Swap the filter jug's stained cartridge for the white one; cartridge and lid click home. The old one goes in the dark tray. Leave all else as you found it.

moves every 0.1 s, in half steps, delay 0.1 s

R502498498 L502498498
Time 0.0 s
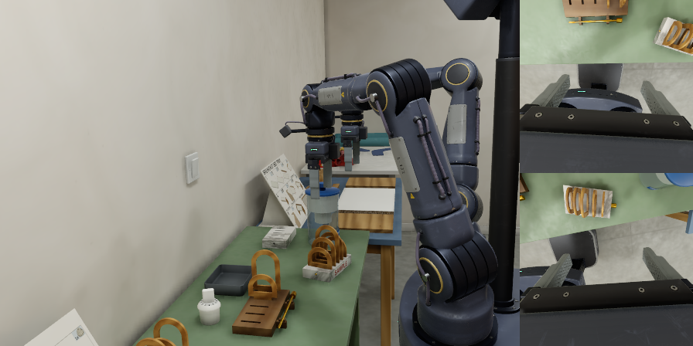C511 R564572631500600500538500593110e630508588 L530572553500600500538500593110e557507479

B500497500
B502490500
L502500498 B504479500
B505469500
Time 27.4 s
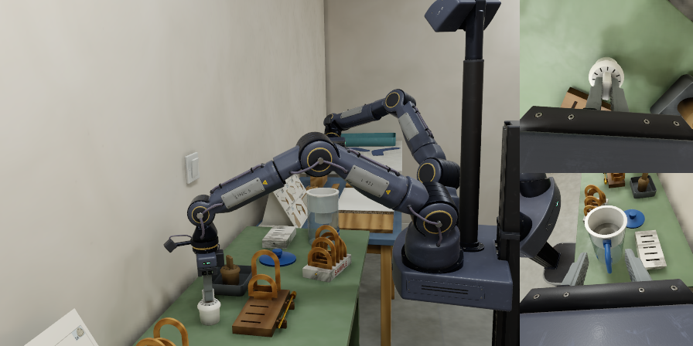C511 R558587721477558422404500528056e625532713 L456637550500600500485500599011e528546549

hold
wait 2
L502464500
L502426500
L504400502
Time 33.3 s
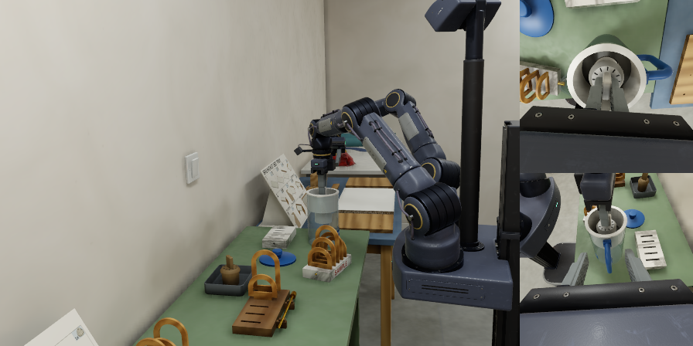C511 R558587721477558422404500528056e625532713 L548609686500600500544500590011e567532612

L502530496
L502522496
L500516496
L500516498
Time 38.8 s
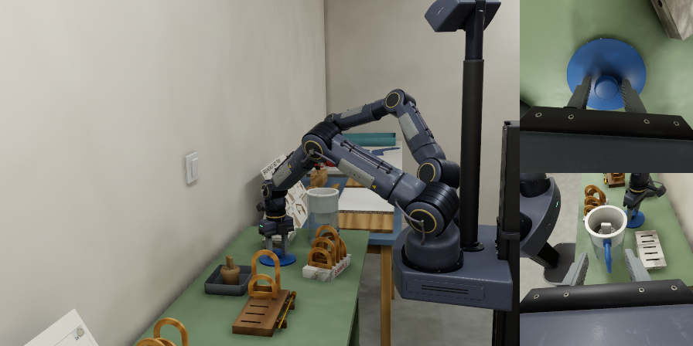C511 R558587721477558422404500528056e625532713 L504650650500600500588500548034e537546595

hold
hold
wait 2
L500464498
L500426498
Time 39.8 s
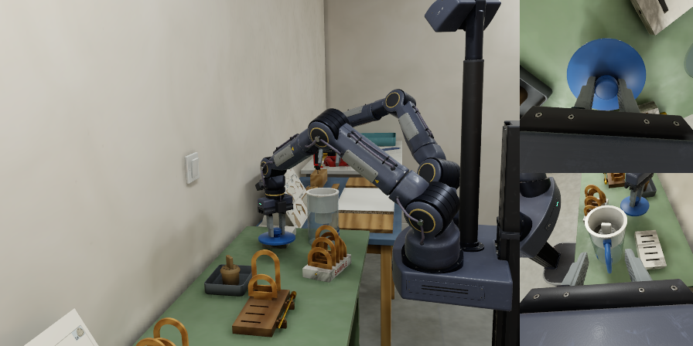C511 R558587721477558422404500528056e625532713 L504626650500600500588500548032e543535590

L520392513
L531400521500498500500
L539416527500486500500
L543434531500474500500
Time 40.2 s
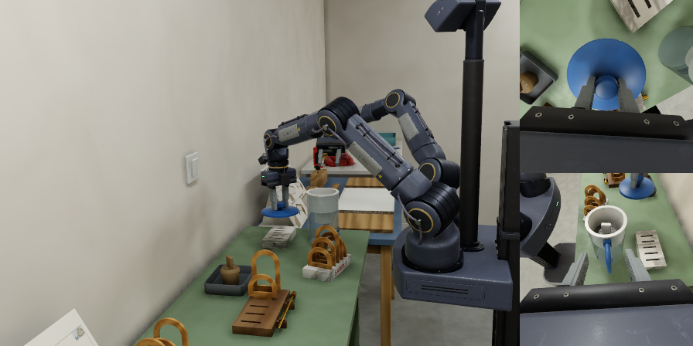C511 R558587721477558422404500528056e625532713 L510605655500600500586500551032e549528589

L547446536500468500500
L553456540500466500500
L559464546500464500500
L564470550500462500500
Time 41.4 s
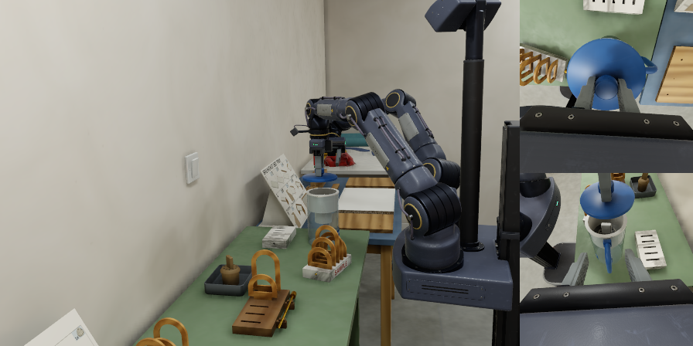C511 R558587721477558422404500528056e625532713 L547590685500600500529500596032e571528610

L510524504
hold
L502498496
hold
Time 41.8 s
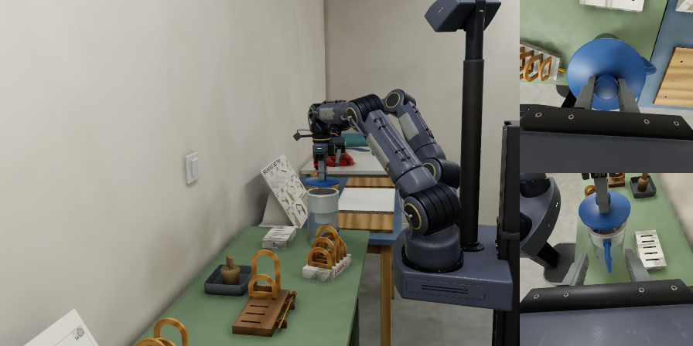C511 R558587721477558422404500528056e625532713 L548593686500600500528500596032e571529611

L500502498
L500518498
L500534496500498500500e488508502
L500534496
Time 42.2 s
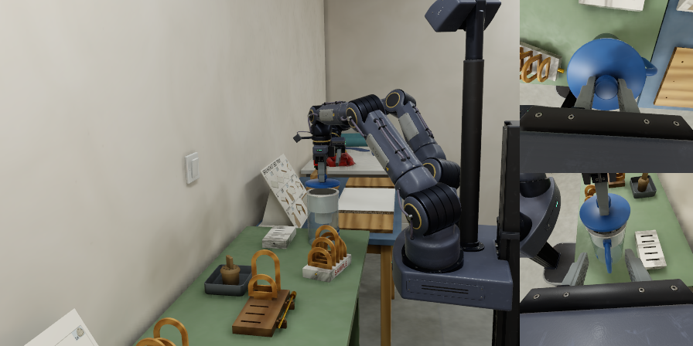C511 R558587721477558422404500528056e625532713 L548597686500600500528500596032e570530611

L500524496
L502516498
L502512498
L502512498
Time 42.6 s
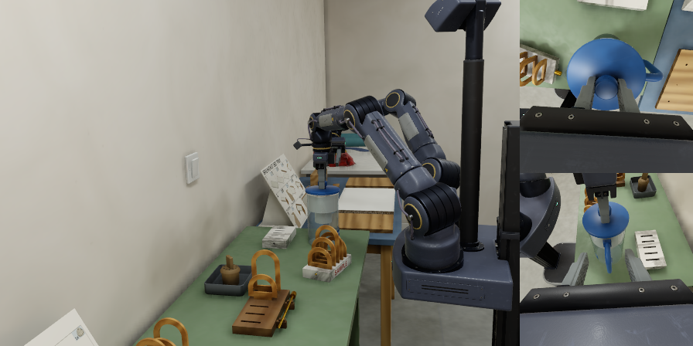C511 R558587721477558422404500528056e625532713 L548602686500600500527500596032e569530611

L502514496
L502518496
L502522496
L502522496
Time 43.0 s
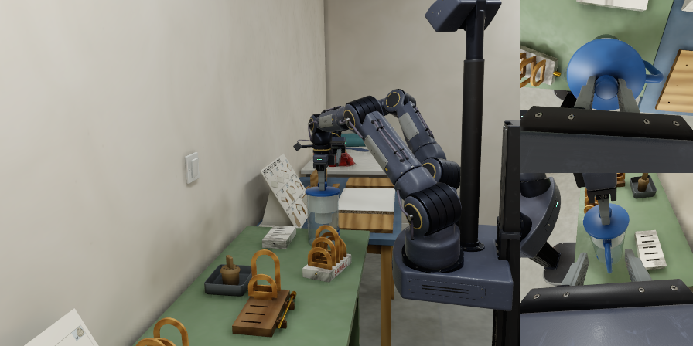C511 R558587721477558422404500528056e625532713 L548602686499600500527500596032e569530611

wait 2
L502512496
L502502496500500498526
L502500496
hold
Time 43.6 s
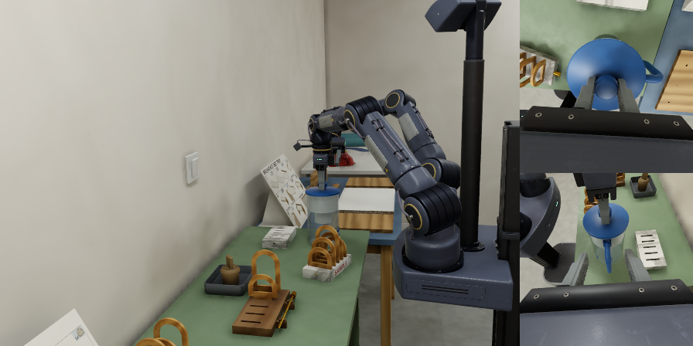C511 R558587721477558422404500528056e625532713 L548602686500600500527500596032e569530611

hold
hold
hold
L500492498
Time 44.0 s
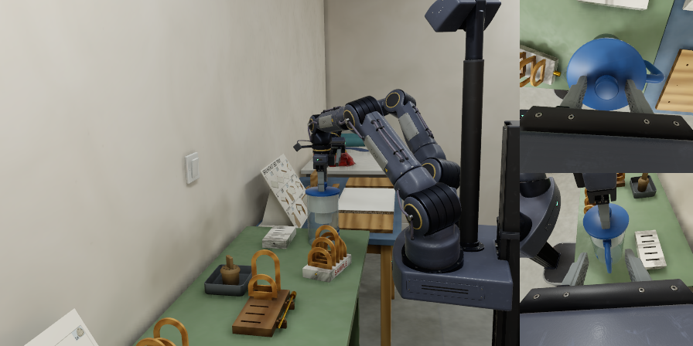C511 R558587721477558422404500528056e625532713 L548603686500600500527500596058e569530611

L500464498
L502434494
L509426478
L513436458
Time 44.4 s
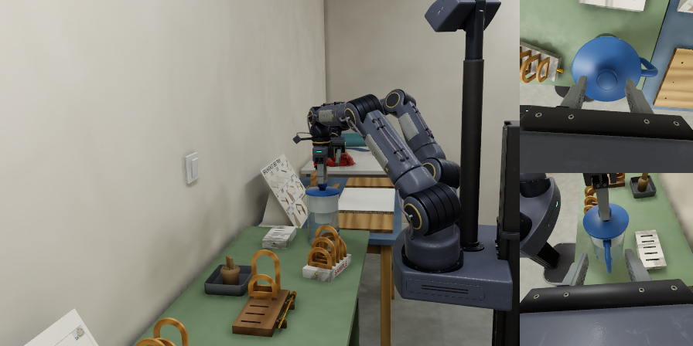C511 R558587721477558422404500528056e625532713 L548592685500600500527500596058e570528609

L520454433
L525474413
L529486403
L529488401
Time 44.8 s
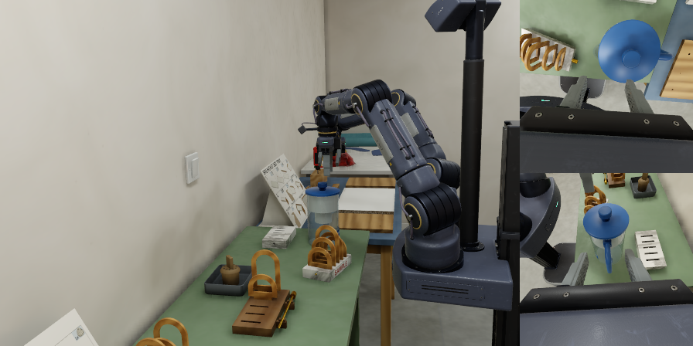C511 R558587721477558422404500528056e625532713 L552586671500600501527499596058e572519598

L525490417
L518490433
L511494462
L504498486
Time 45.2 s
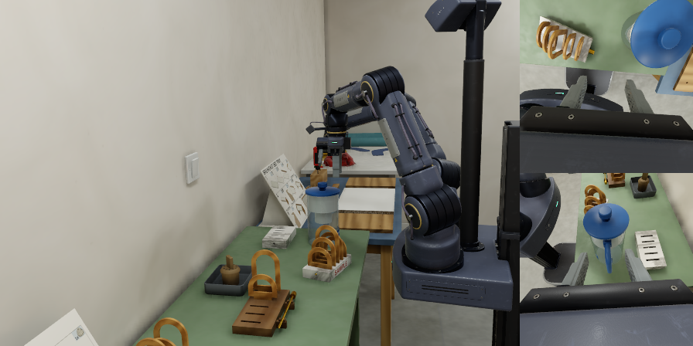C511 R558587721477558422404500528056e625532713 L557583655500600501527499596058e576510580

hold
hold
hold
hold
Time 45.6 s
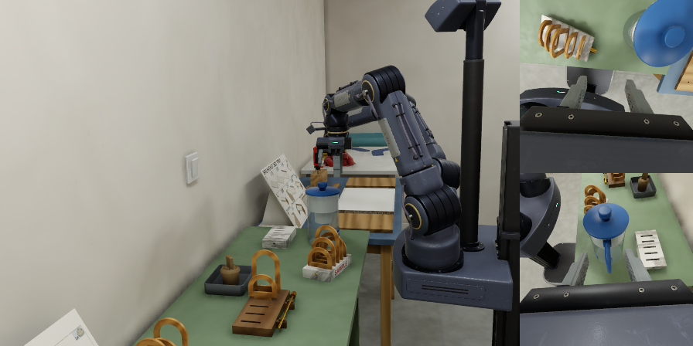C511 R558587721477558422404500528056e625532713 L557584655500600500527500596058e576510580

hold
hold
hold
hold
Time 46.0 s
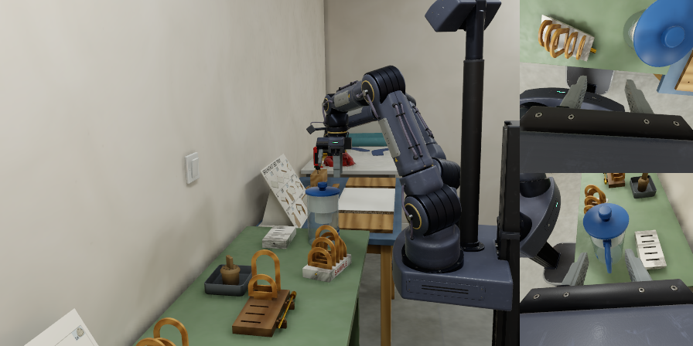C511 R558587721477558422404500528056e625532713 L557584655500600500527500596058e576510580

hold
hold
hold
hold
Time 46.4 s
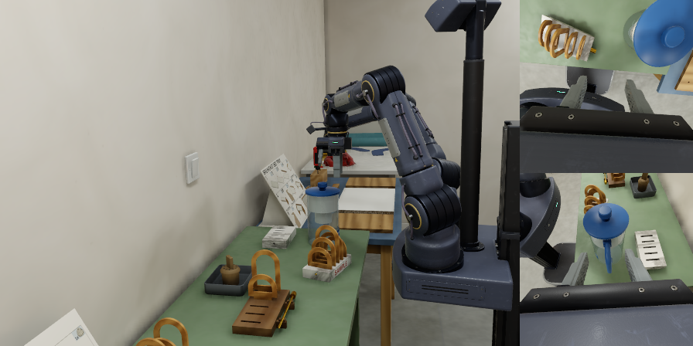C511 R558587721477558422404500528056e625532713 L557584655500600500527500596058e576510580

done
